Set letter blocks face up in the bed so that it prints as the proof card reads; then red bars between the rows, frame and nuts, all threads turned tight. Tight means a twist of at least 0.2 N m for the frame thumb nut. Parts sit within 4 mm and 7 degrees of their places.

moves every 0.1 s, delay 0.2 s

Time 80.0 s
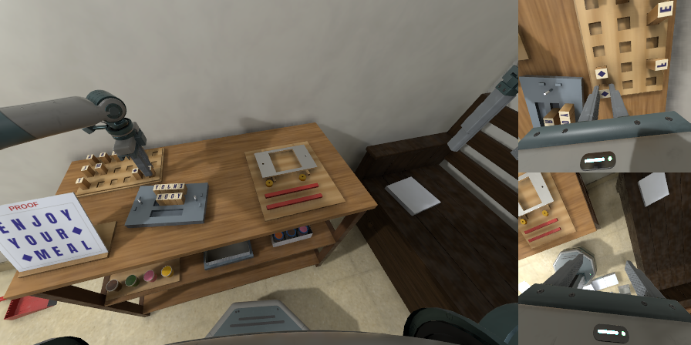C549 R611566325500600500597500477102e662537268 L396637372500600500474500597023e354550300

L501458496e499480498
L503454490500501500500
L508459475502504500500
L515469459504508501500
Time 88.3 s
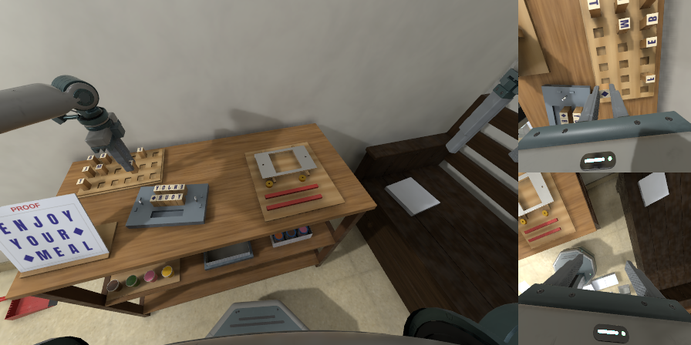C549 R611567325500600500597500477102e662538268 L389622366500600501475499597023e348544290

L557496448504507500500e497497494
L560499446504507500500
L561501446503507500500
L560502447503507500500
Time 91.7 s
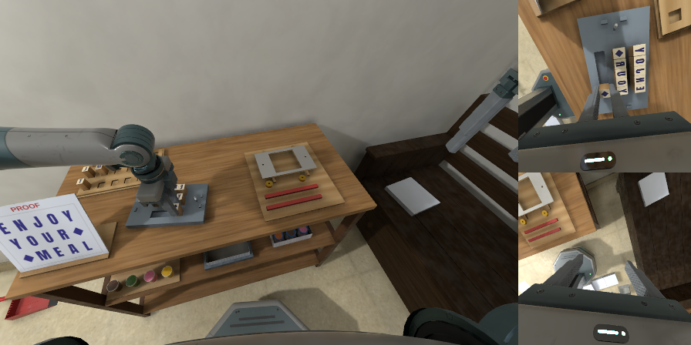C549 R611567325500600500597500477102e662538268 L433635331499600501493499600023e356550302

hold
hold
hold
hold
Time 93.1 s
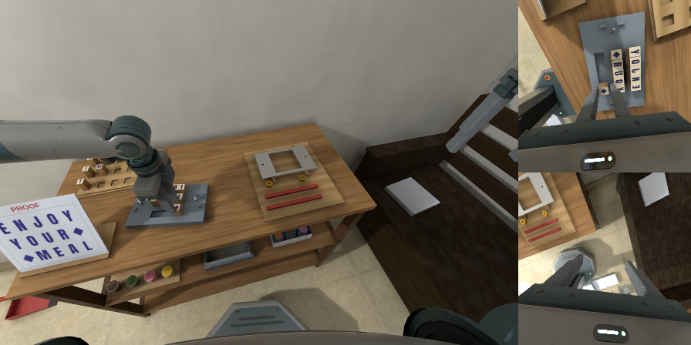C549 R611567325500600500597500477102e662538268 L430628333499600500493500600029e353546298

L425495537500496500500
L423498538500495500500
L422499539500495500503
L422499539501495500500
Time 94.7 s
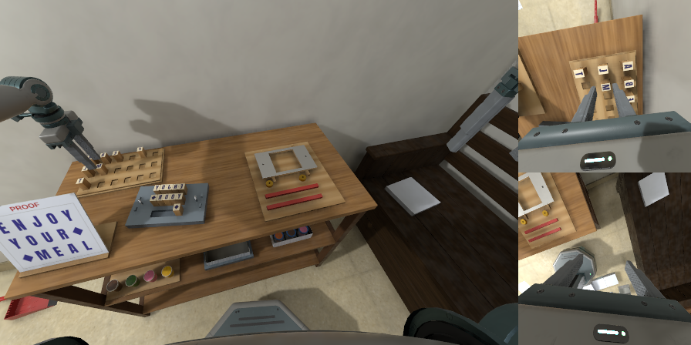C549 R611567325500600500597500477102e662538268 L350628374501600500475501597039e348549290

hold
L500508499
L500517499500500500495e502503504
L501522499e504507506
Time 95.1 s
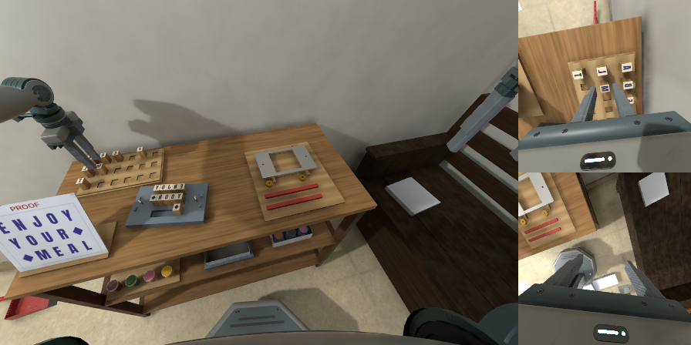C549 R611567325500600500597500477102e662538268 L349629375500600500475500597039e348549290

L500522500
L500515499
L500508499
hold
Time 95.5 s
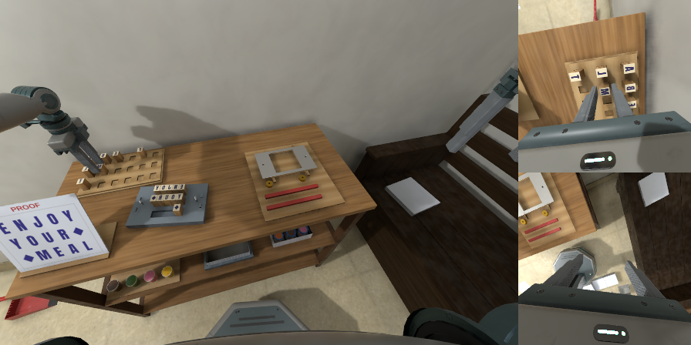C549 R611567325500600500597500477102e662538268 L349636375500600500475500597034e348552291

L501500499501500500481
hold
L500499499
hold
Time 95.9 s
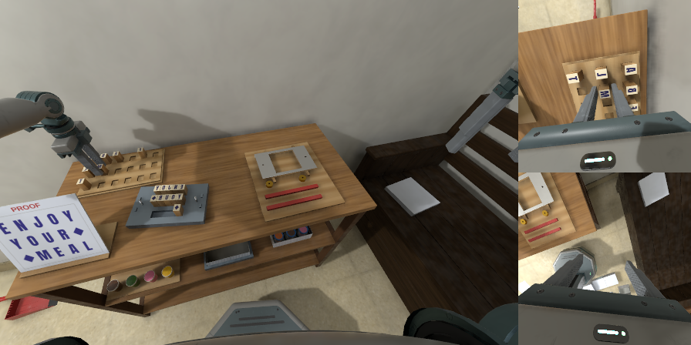C549 R611567325500600500597500477102e662538268 L349638375500600500475500597023e348552291

hold
hold
L500485499
L501471499
L503458498
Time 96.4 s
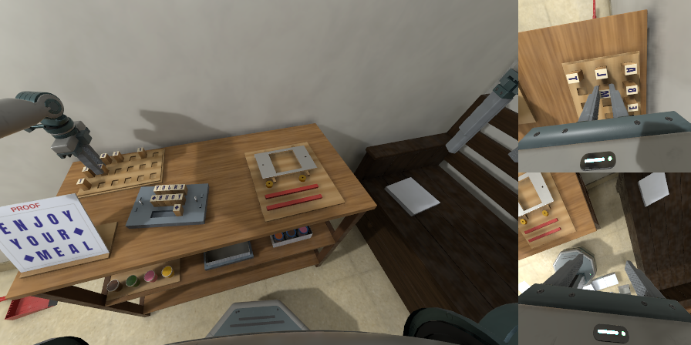C549 R611567325500600500597500477102e662538268 L349637374500600500475500597023e348552291

L507454494
L521459487500501500500e494483488
L537468478501503500500e491485483
L552480468502504500500e488489477
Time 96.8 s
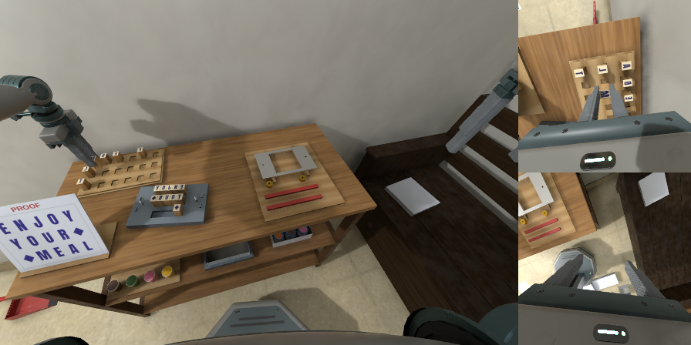C549 R611567325500600500597500477102e662538268 L352624373500600501475499597023e346547288

L562489461502504500500
L568496457502505500500
L571499456502505499500
L572500456502505499500
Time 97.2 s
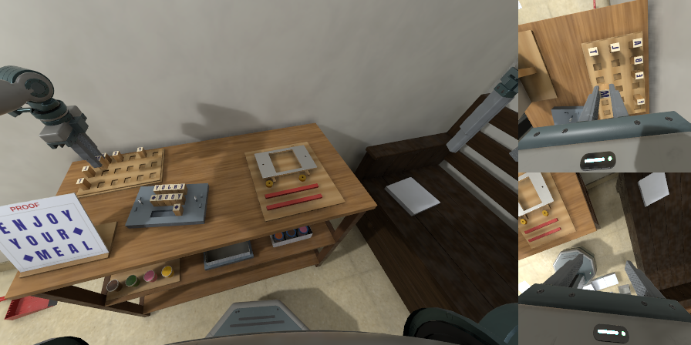C549 R611567325500600500597500477102e662538268 L370618363498600504480496598023e342544280

L573501456502505499500e499498498
L573501456503505499500
L573501456503505499500
L572501456502505499500
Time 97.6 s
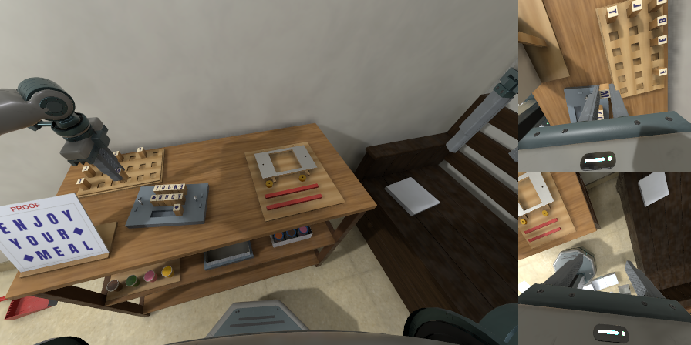C549 R611567325500600500597500477102e662538268 L393619349498600508485492599023e341544278

L570502457502505500500
L563506462502505500500e517499531
L553511469502504500500e517501531
L538517478501503499500e513504524
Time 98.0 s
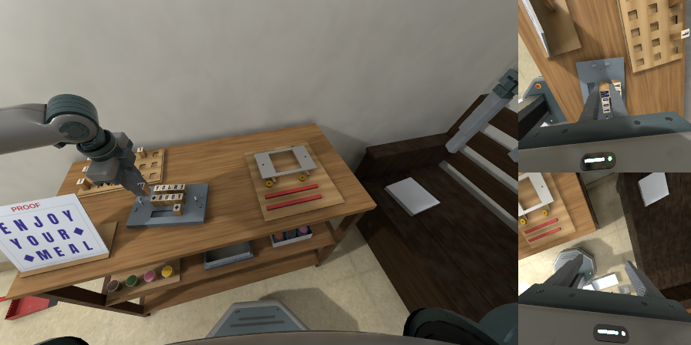C549 R611567325500600500597500477102e662538268 L416620336498599511491489599023e345544285

L524521486
L513525492
L507524496
L503518498
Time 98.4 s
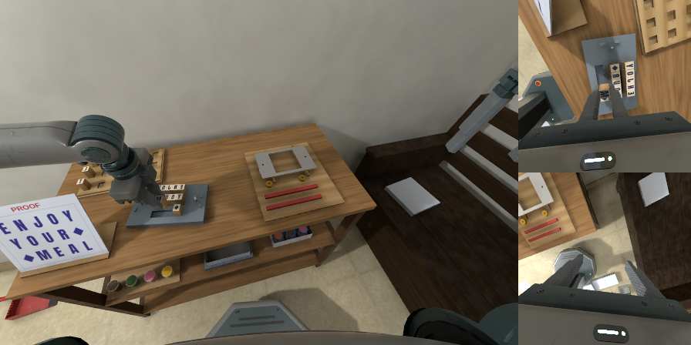C549 R611567325500600500597500477102e662538268 L426626330499599512493488599023e348546291

hold
hold
L500500499
hold
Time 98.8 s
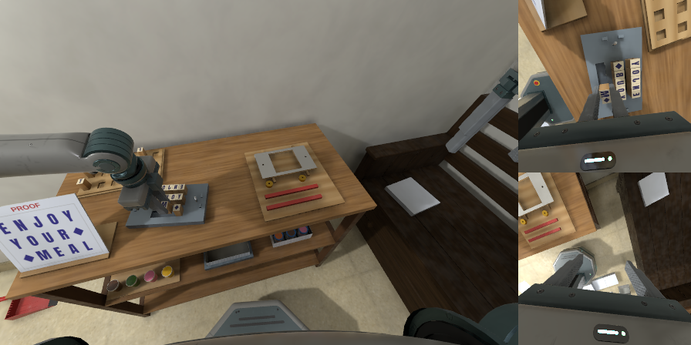C549 R611567325500600500597500477102e662538268 L427631330499599512493488599023e349549292

hold
L501500500
L502502500
L504504499
L504505499
L504505499
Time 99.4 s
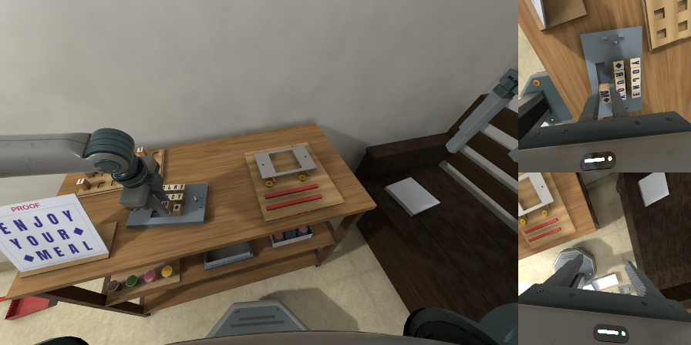C549 R611567325500600500597500477102e662538268 L427631330499599512493488599023e350549293

L502506499
L501506499
L500505498
L500503497
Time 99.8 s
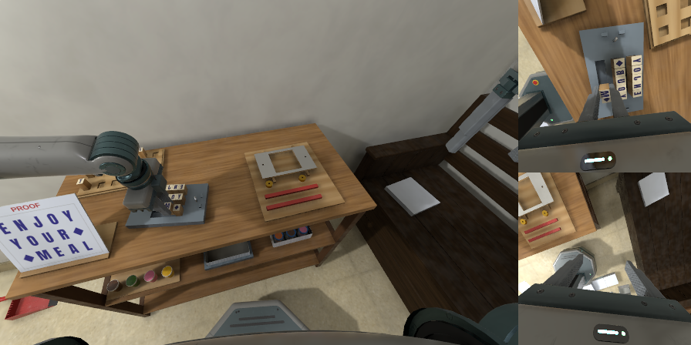C549 R611567325500600500597500477102e662538268 L428633330499599512493488599023e350550294

L500501498497500500500
L499500499493500500500
L499501501491500500500
L500502501491500499500
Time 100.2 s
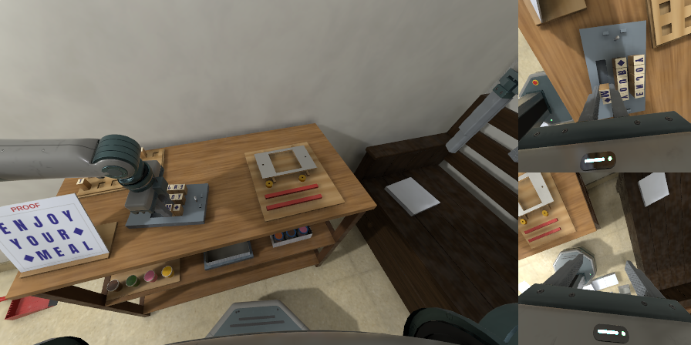C549 R611567325500600500597500477102e662538268 L428634330499599510493489599023e351550295

L500503501493500499500
L501504500
L501505500
L501505500500500500500
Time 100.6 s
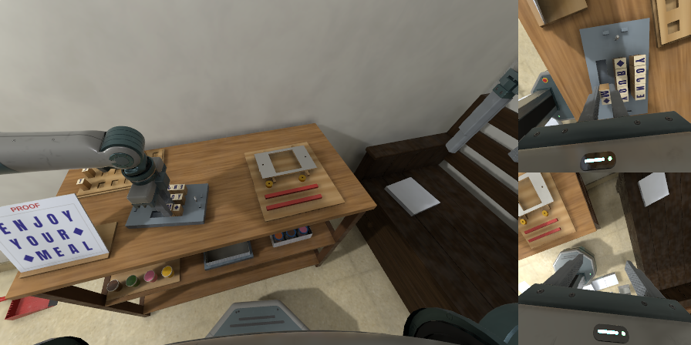C549 R611567325500600500597500477102e662538268 L428635330500600501493499600023e352551297

hold
hold
hold
L500500499500500500510
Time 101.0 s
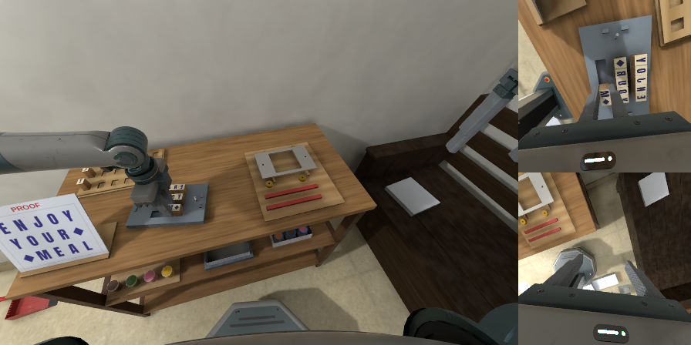C549 R611567325500600500597500477102e662538268 L429637331500600500493500600023e353551298

L500500499500500500506
hold
hold
L499497499
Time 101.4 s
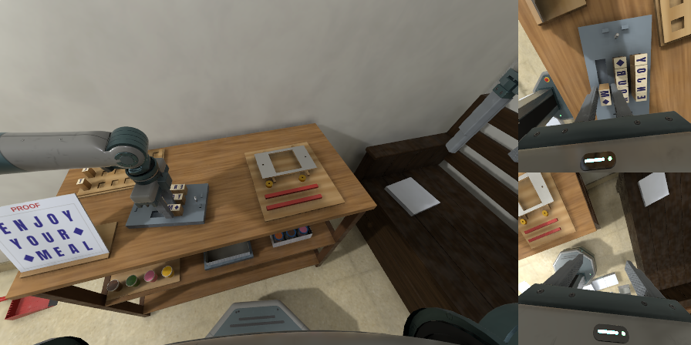C549 R611567325500600500597500477102e662538268 L429637331500600500493500600029e353551298

L499486499
L498474501
L491468507500499500500
L480469516500498500503
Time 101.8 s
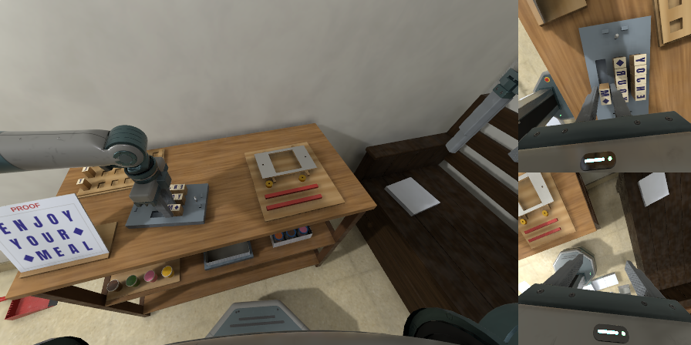C549 R611567325500600500597500477102e662538268 L429634331500600500493500600029e352550297

L463477530500497500500e490486484
L449485541500496500500e488491482
L439492550500496500500e488496482
L435496553500496500500e492500488
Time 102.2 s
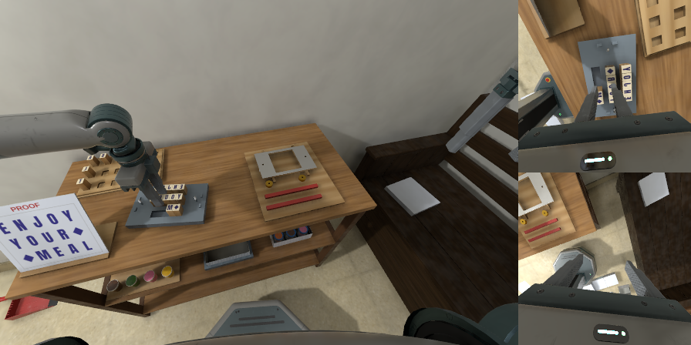C549 R611567325500600500597500477102e662538268 L419625339500600500490500600032e349545293

L433499555501495500500e497501495
L432499555501495501504
L432499555501495501500
L432499555501495501500
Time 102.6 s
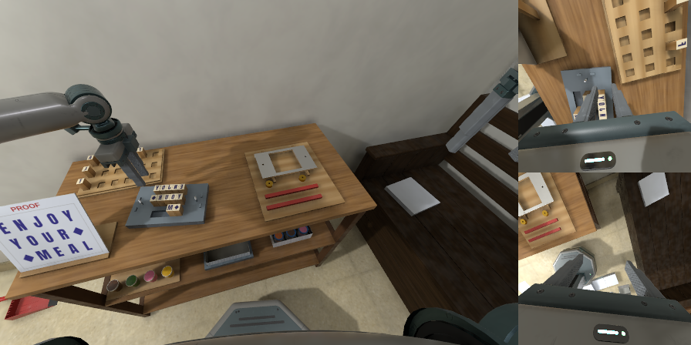C549 R611567325500600500597500477102e662538268 L398624357501600499485501599036e348545290

L432499556501495501500
L433500556501495501503e518502525
L435502555501496501500
L438505552502496501500
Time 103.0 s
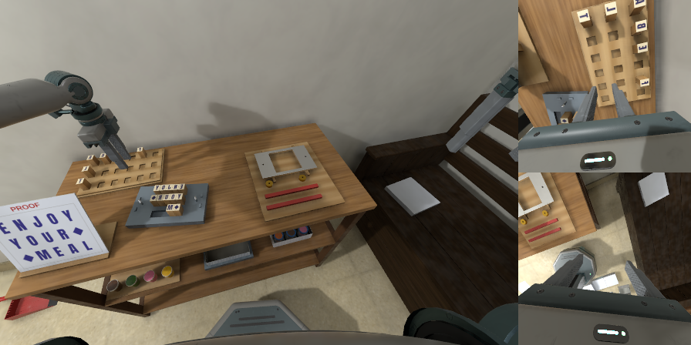C549 R611567325500600501597500477102e662538268 L376624375501600499479502598039e351546295

L450511541
L463515529502497502500
L478512517
hold
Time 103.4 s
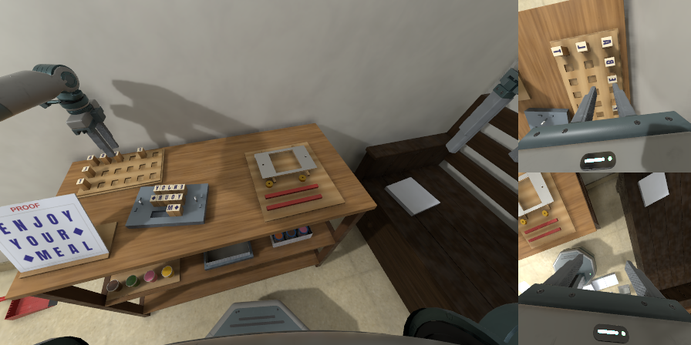C549 R611567325500600500597500477102e662538267 L359627390502600499476501597039e359549305

hold
hold
L500500499
hold
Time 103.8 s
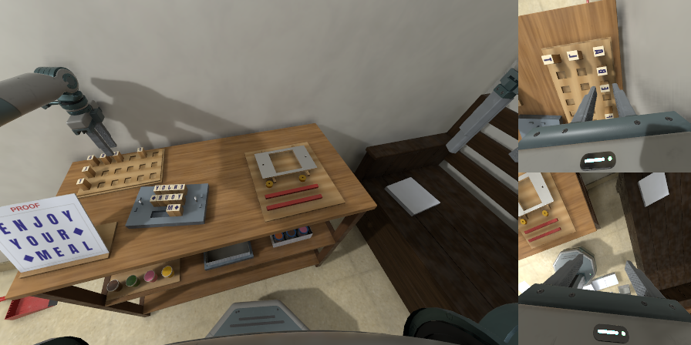C549 R611567325500600501597500477102e662538268 L356629392500600500475500597039e361550307

hold
L500508499
L500517499500500500495
L500523499
L500523499
